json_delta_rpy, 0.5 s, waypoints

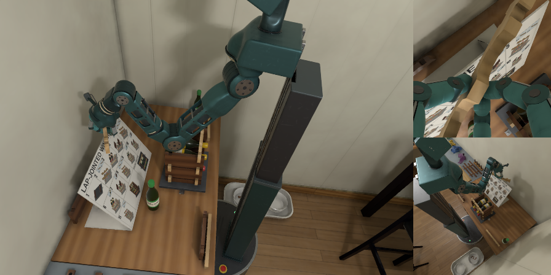R 531 146 320, 24 -25 -94, -80 -60 -4, 6, tips 0 -21 152, 6 4 147, -6 3 149. Base. Camera 31 739 1026, 13 -70 -71, -96 -27 10

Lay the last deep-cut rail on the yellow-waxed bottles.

{"arm": {"position": {"x": -16.3, "y": 29.4, "z": 1.1}, "rotation": {"roll": -1.0, "pitch": 0.4, "yaw": 4.0}, "grip": 0.09, "thumb": {"thumb_x": 0.0, "thumb_y": 39.0, "thumb_z": -28.0}, "index": {"index_x": -6.0, "index_y": -19.0, "index_z": -9.0}, "middle": {"middle_x": 16.0, "middle_y": -24.0, "middle_z": -20.0}}}
